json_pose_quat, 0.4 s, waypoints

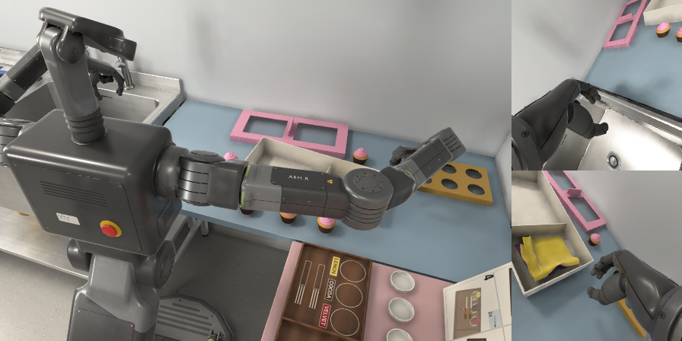R 383 -680 119, 0 1 -100, 93 37 0, 24, tips 15 27 125, 24 66 126, 7 67 125, -10 40 66, -21 39 60. L 461 288 206, 0 0 -100, -77 64 0, 50, tips 15 -15 125, 24 -79 126, 7 -80 125, -9 -40 66, -21 -39 60. Base. Camera -508 -469 857, 73 18 -66, 25 -97 1
{"right": {"position": [0.383, -0.680, 0.119], "rotation": [0.004, -0.561, -0.828, -0.003], "gripper": 0.024, "thumb": [0.015, 0.027, 0.125], "index": [0.024, 0.066, 0.126], "middle": [0.007, 0.067, 0.125], "ring": [-0.010, 0.040, 0.066], "little": [-0.021, 0.039, 0.060]}, "left": {"position": [0.461, 0.288, 0.206], "rotation": [0.001, 0.424, -0.906, 0.001], "gripper": 0.050, "thumb": [0.015, -0.015, 0.125], "index": [0.024, -0.079, 0.126], "middle": [0.007, -0.080, 0.125], "ring": [-0.009, -0.040, 0.066], "little": [-0.021, -0.039, 0.060]}, "base": [0.000, 0.000, 0.000]}

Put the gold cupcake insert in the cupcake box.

{"right": {"position": [0.386, -0.739, 0.114], "rotation": [0.000, -0.750, -0.661, 0.000], "ring": [-0.010, 0.040, 0.065], "little": [-0.021, 0.039, 0.059]}, "left": {"position": [0.460, 0.288, 0.206], "middle": [0.006, -0.080, 0.125], "ring": [-0.010, -0.040, 0.065]}}
